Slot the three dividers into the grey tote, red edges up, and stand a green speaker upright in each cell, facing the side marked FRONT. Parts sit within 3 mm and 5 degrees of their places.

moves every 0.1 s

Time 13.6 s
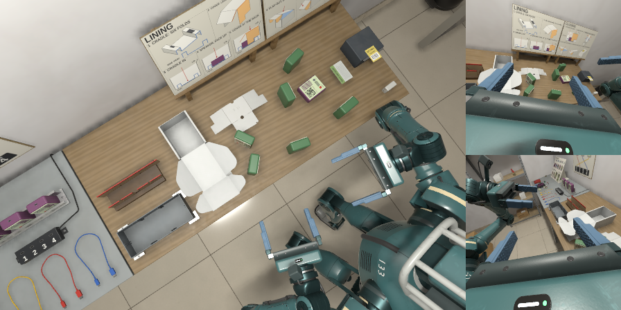C582 R570702263412532464463504593110e632748319 L533705241477528593596493526110e514751159

hold
R500497500 L500497500
R500491500e500491500 L500491500e500491500
R500483500e500483500 L500483500e500483500
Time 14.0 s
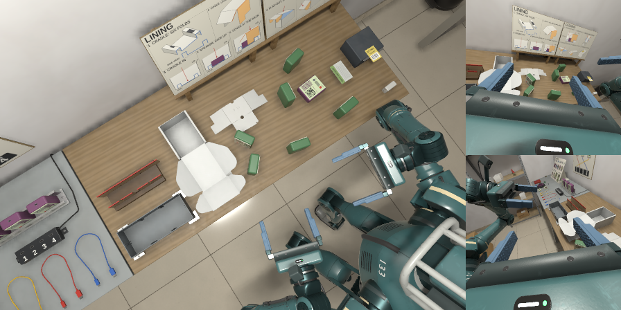C582 R570699263413532464463504593110e631746319 L532702241477528593596493526110e514749159

R500476500e499476500 L500476500e500477501
R500475500e499475500 L500475500e499475502
R500479500e499478500 L500479500e500479501
R500482500e500482500 L500482500e500482500
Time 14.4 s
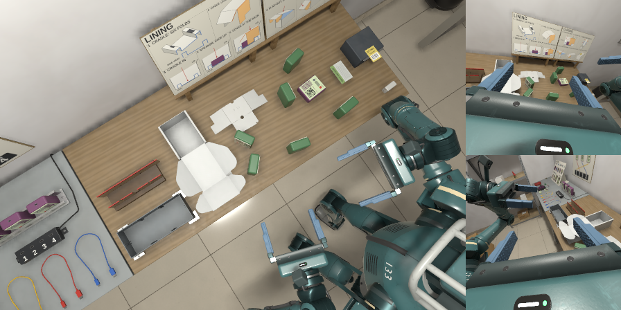C582 R570690263412532464463504593110e631736319 L532693241477529593596493526110e514739160

R500482500e500482500 L500482500e500482499
R500487500e501486500 L500486500e501486498
R500494500e502493500 Le501493497
R500499500
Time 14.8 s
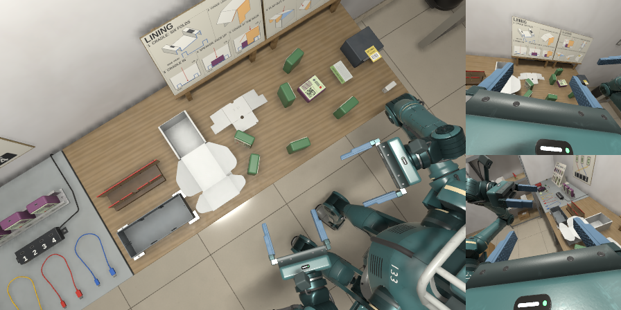C582 R570685263413533464463504593110e632731319 L533687241477528593596493526110e514733159

L500501500
hold
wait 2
B503503500
B507507499
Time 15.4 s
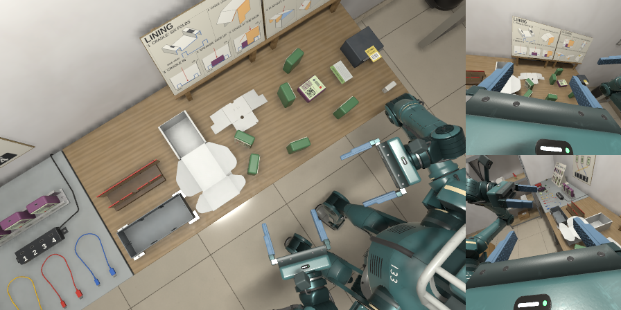C582 R570684263412532464463504593110e631731319 L533687241477528593596493526110e514733159

B512511498
B517515498
B521519497
B525523497
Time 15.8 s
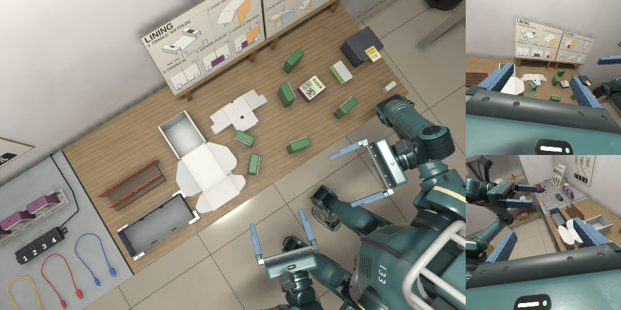C582 R563684262412532465464504593110e623731318 L525687241477528593596493526110e504733159

B529527496
B532530496
B535532495
B537534495
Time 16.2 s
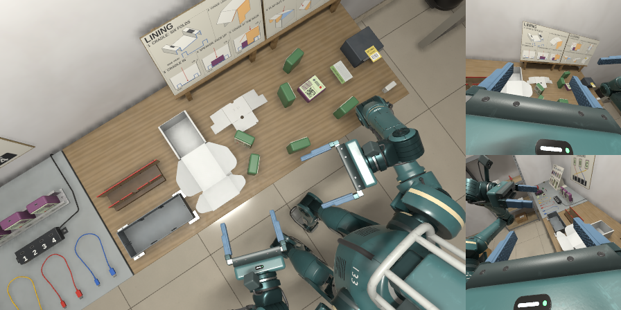C582 R546684262412532466465504594110e606731317 L508687241479528593597493524110e485733160

B538536495
B540538495
B541538495
B542538494
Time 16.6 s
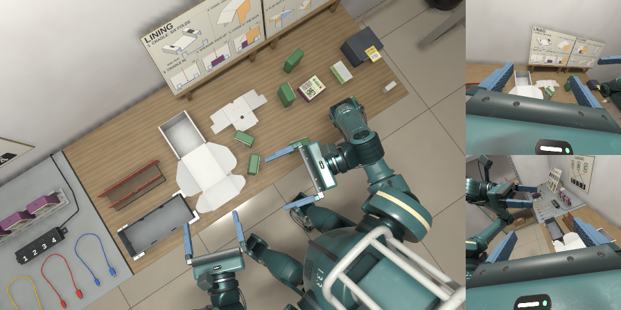C582 R521684262411532467466504594110e584731316 L483687241480528594597493523110e461733160

B541537494
B539536495
B538535495
B536533495
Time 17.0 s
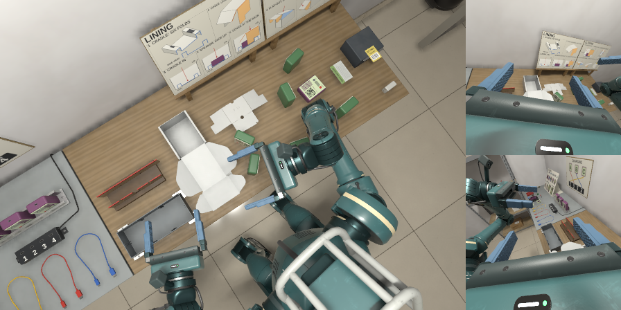C582 R501684262411532468468504595110e563731315 L463687242482528594597493521110e437733162

B533530496
B530528496
B527525496
B522521497
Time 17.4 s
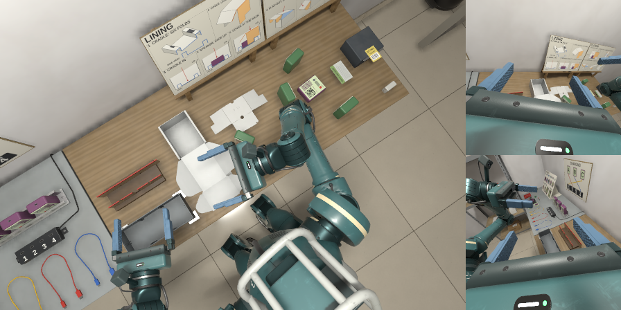C582 R481684263410533470469504595110e547731315 L442688243483528594598492520110e419733163

B518517498
B514513498
B510509499
hold
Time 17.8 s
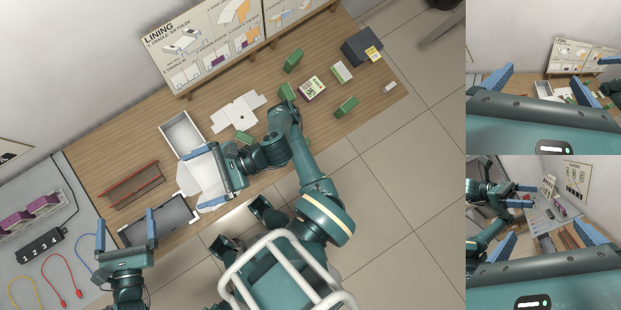C582 R473684263410532470470504595110e538731315 L434688244484528594598492519110e410733164

hold
hold
hold
hold
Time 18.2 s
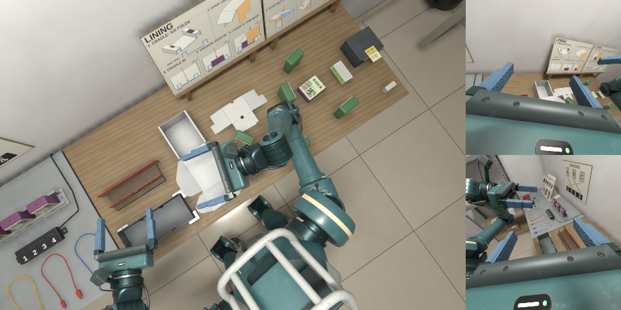C582 R473684263410532470470504595110e538731315 L434687244483528594598493519110e410733164

hold
hold
R497509508500501499460 L498511503498504500460
R493520516501501498460 L496524507497508500460
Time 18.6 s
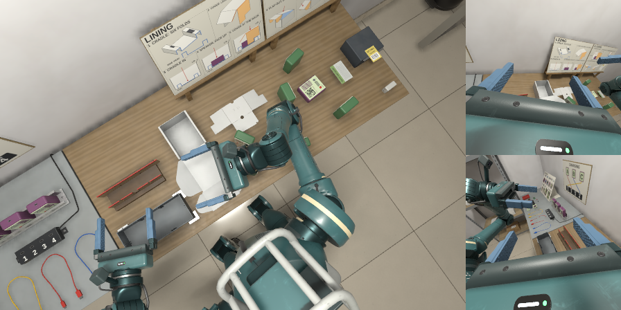C582 R473686264410533471470504595108e539732315 L434689244485529594598493517108e410735163

R488530524501502497460 L494536511495512500460
R486536530502503496460 L493544512494515500460
R486539533502503495460 L492548512493517501460
R486540533501503495460 L492549512493517501460
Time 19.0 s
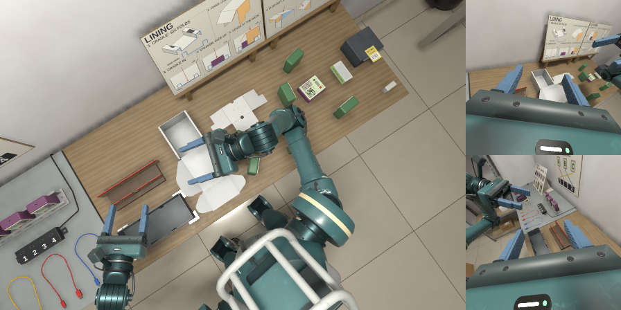C582 R467700276411539475474503596072e547743314 L431707249505538593600494497072e414748157

R486540532501503496460 L492548513493516502460
R485540533502504496466 L492549513493516502466e509519500
R485540533502504495500 L491548512493517503500e508516505
R486540533502503495500 L491549511493517503500e507514507
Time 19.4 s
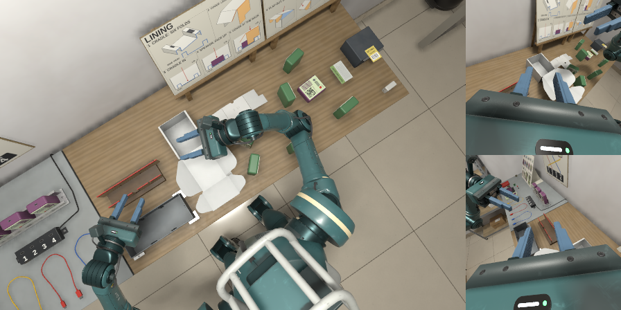C582 R462716288413544479478502598041e554752312 L428725254523546586597495477041e418756156

R486539533501503496500 L491548511494517503500
R486540533501504496500 L492549512494517504500
R486540533501504495500 L491549511494516505500
R486539533501503495500 L490548511494516505500
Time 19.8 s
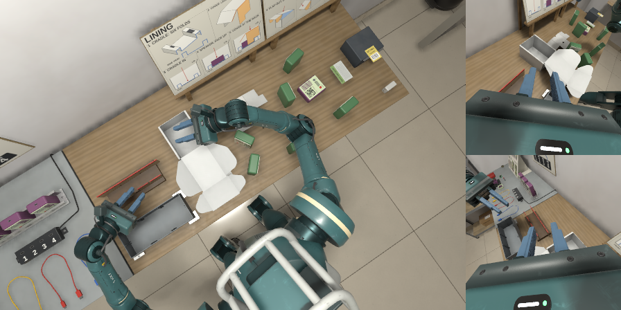C582 R455735304416551485483502599029e557757310 L423748259542556571587497451029e420759161

R486539532501503496500 L490547511495516505500
R485539532502503496500e495509494 L490547511495516505500
R485539533502504495500 L490548510495516506500
R485540532501504495500 L489548510495517506500
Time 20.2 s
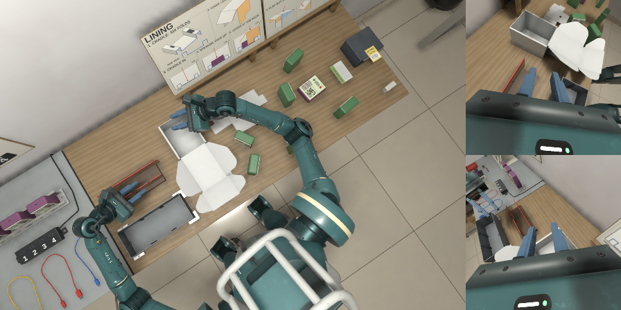C582 R449753318419558489487501599029e555760308 L419769264553565555573498431029e421759171

R486539533501504496500 L489547510496516506500
R486539533501503496500 L490544510497515506500
R487538532501503495500 L492535507498512506500
R487536530501504495500 L494524505498508504500
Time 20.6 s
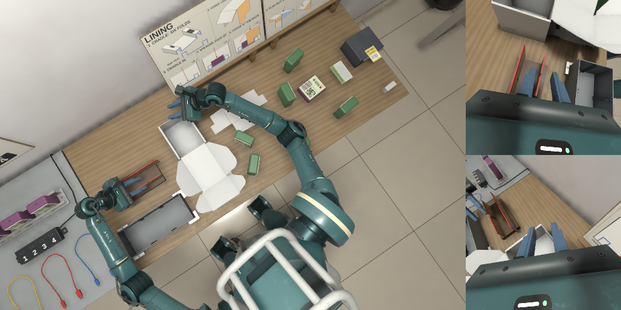C582 R443770332423563493492501600029e550760307 L415787268558571539556500417029e423756184

R490527524501503497500 L496512502
R493518516501502498500 L499504501500501501500
R496509508
hold
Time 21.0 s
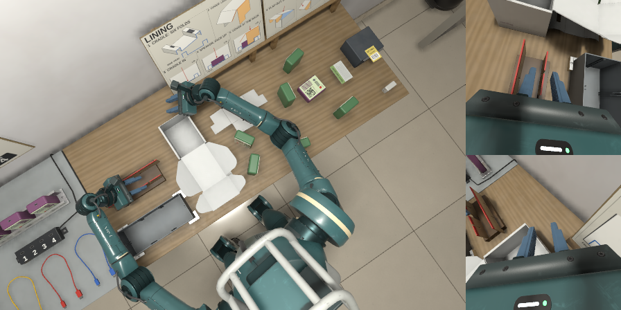C582 R440779340425566496495500600029e545760306 L414790269558573536553500415029e423754187

hold
hold
hold
L505507501
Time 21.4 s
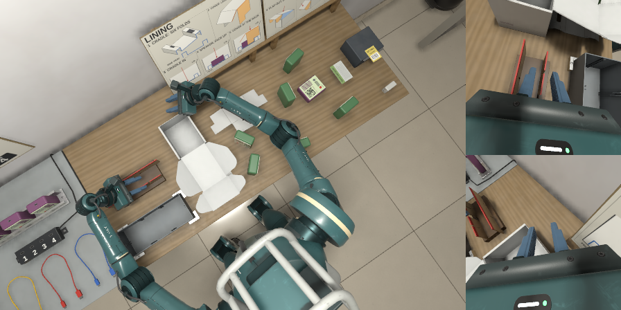C582 R440779340425566496495500600029e545759306 L414790269558573536553500415029e423754187

L509514501499499501500
L510519502
L507520502
L505518502
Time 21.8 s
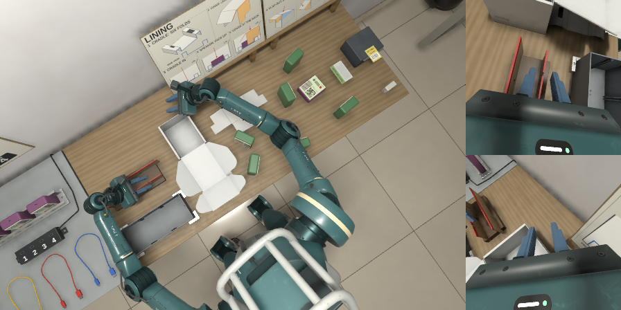C582 R440779340425566496495500600029e545759306 L417797270557574536554500416029e425758186

L503515501
L502508501
hold
L500500500
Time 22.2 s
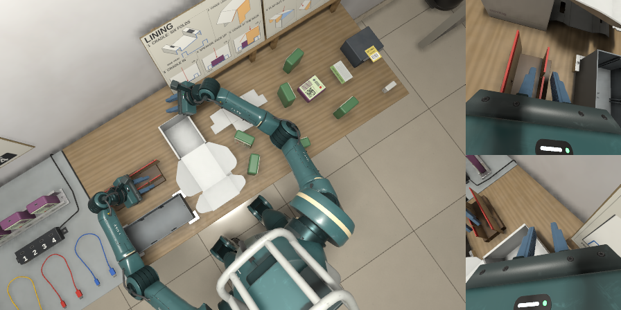C582 R440779340425566496495500600029e545759306 L418801270557574536554500416029e426759186

L500500500500500500471
hold
hold
hold
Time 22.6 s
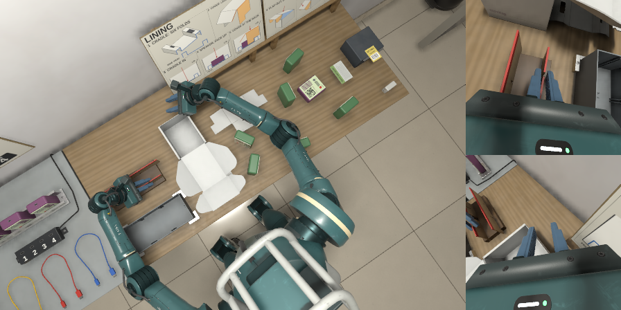C582 R440779340425566496495500600029e545759306 L418801270557574536554500416006e426759186

hold
hold
hold
hold
L500493500
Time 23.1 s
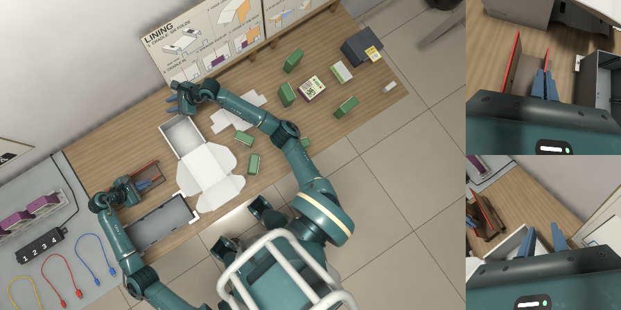C582 R440779340425566496495500600029e545759306 L418801270557574536554500416002e426759186

L499484500
L499474500e497496498
L500469499500498500500
L500471495500493500500
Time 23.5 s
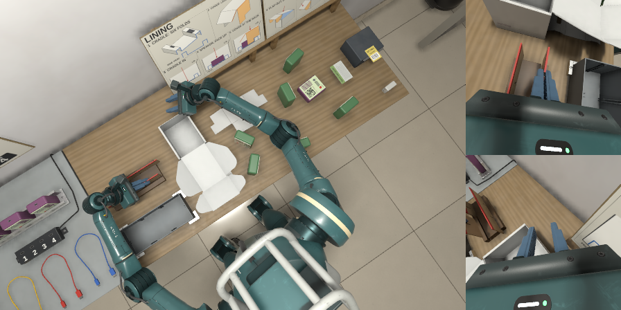C582 R440779340425566496495500600029e545760306 L418790270556574538556500417002e424758185

R500500500 L499477490500487500500
L498484486500484499500
L498487486500483499500
L498488486500482500500
